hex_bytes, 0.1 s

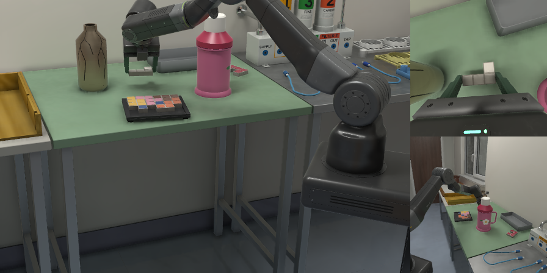R -194 615 1948, -8 88 46, 98 0 18, 77. Base. Camera 680, 1 40 92, 100 -2 0

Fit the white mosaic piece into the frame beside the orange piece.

71883975A80080080067A800800800
